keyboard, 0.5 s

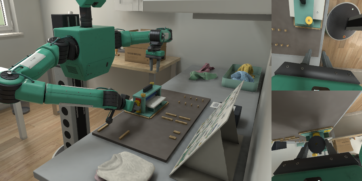R -15 463 986, 45 50 74, -85 -1 52, 57. L 121 361 1330, -1 100 0, -81 -1 58, 36. Base. Camera 546, 0 36 93, 100 -1 0

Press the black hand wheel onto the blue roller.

R> d4 r2 w6 q1 x10
